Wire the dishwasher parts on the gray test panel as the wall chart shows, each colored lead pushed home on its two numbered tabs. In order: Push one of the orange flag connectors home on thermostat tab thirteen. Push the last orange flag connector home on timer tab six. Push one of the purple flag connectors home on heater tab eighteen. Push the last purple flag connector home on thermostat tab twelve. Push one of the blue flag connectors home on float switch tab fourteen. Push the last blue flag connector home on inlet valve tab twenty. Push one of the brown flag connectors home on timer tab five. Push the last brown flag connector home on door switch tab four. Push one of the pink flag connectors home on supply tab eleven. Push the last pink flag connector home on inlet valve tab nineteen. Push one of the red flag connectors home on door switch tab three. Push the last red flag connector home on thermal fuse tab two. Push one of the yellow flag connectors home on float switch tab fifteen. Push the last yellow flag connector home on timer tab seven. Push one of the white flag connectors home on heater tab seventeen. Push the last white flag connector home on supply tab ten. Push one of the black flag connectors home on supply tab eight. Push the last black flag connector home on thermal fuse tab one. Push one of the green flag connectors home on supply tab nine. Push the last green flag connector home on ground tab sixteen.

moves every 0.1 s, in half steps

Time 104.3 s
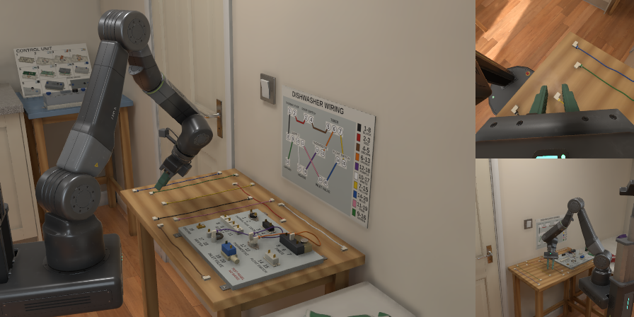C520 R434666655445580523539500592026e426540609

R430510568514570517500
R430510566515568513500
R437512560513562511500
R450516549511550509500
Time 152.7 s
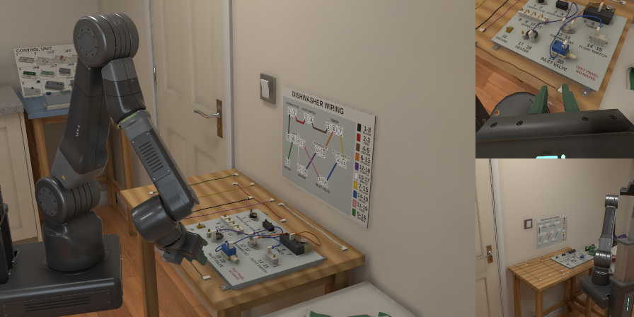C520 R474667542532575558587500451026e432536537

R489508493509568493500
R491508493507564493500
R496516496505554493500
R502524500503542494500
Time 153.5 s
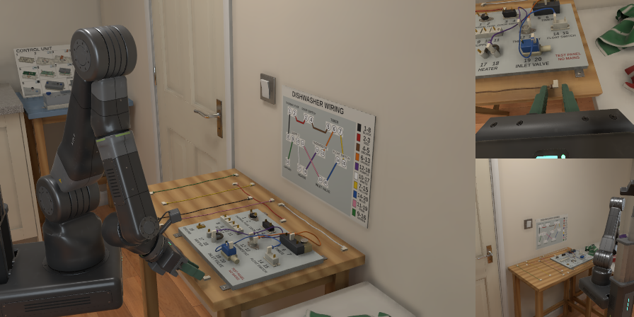C520 R474676541565568534546500411026e433541525

hold
R498500502
hold
R500500502
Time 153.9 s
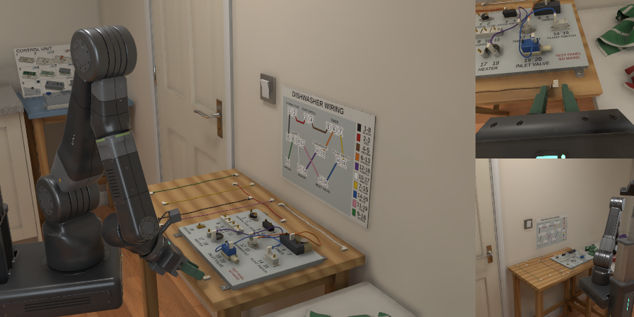C520 R474676541565568534546500411026e434541525

R505504508500498500500
R511512511
R513514511
R511512509
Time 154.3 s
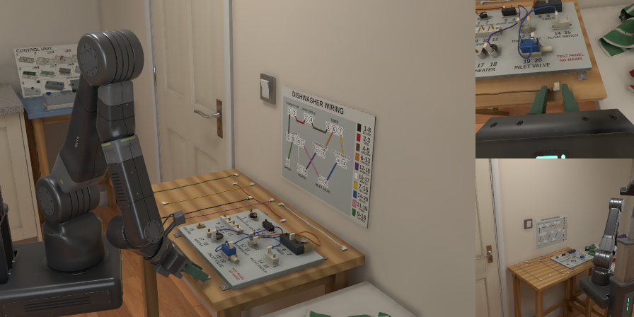C520 R476678543564568534547500412026e437543524

R507508507
R504504504
R502500502
hold
R498500502500500500474
hold
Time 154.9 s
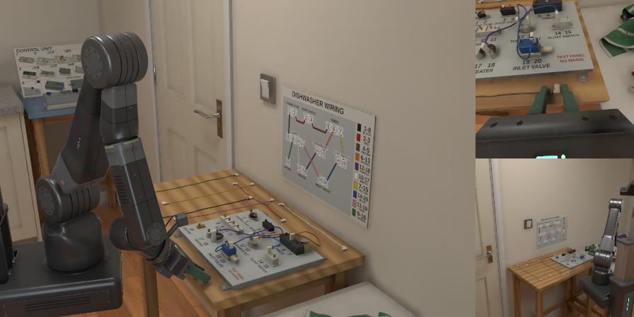C520 R477679543564568535547500412026e439545523

hold
R500498502
hold
hold
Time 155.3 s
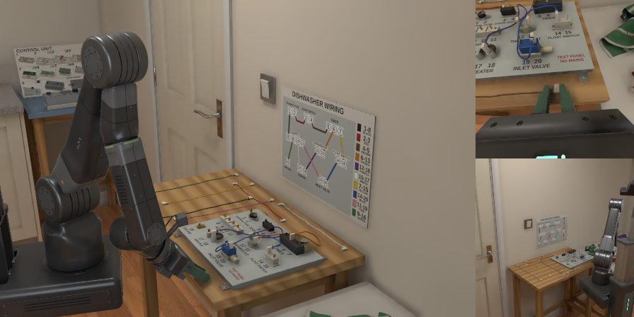C520 R478679543564568535547500412017e439544523

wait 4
R498500502
R498500504
hold
hold
hold
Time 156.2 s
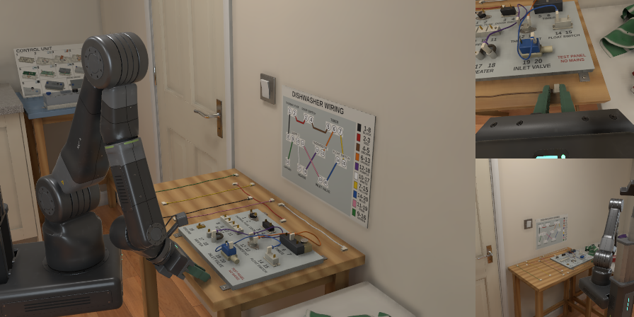C520 R478679544564568534547500412017e439545523

R497476506
R493452513500498500500
R488436521498486502500
R488432525496474504500
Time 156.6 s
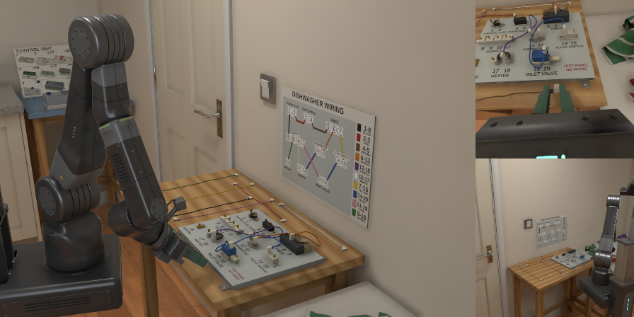C520 R476669547561569538553500415017e431537534

R489432533495456507500
R488434541493440509500
R488436543491432509500
R486436543491430507500
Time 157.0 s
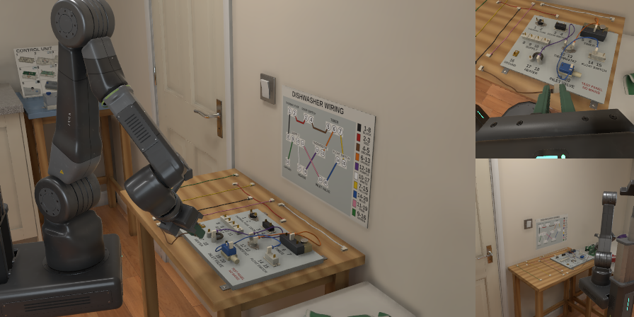C520 R474656554540574554581500441017e418529551

R486436543489430507500
R486438543488430505500
R486438543488430503500
R486438543488430501500
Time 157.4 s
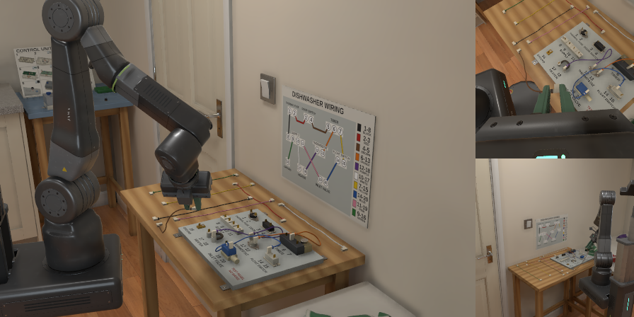C520 R470642563506581559599500490017e411526560

R486436543488430499500
R486436543488430499500
R486436543490430497500
R486438543490430495500
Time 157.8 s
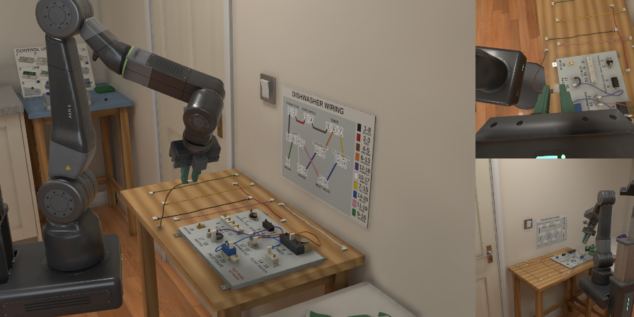C520 R467627573476587544588500548017e405526564

R484438544491430493500
R484438544491432493500
R486438543491432493500
R488438543493430491500
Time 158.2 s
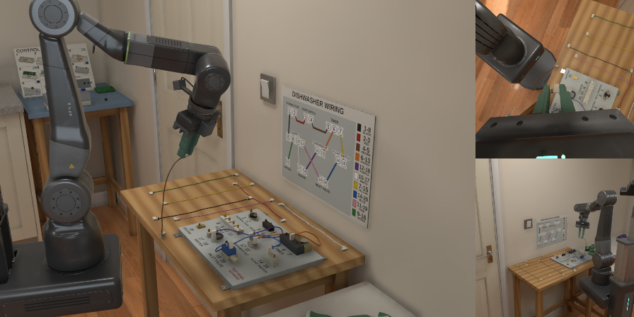C520 R464613583464591521552500586017e399525566

R490440543497430490500
R492444545499432492500
R498452548499432492500
R506460550499430494500
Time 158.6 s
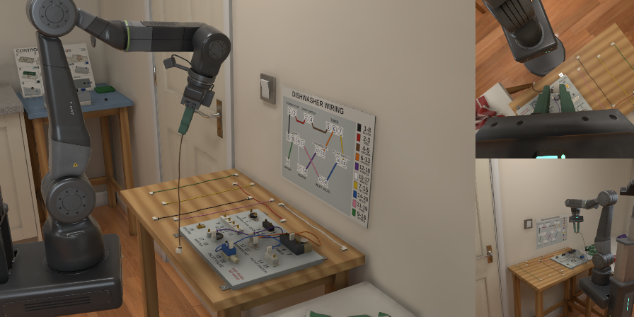C520 R463601593465594500501500600017e396525567

R513466553500430498500
R519472555500430500500
R527482556500430502500
R533490559500430504500
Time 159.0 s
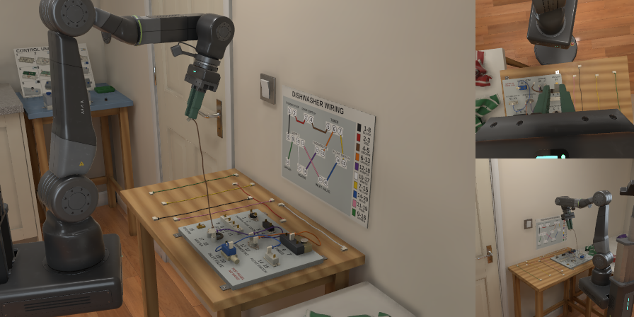C520 R467596603469594484456501590017e403526572

R540496563496430504500
R544500560494432505500
R541502557494436505500
R536502549496444504500
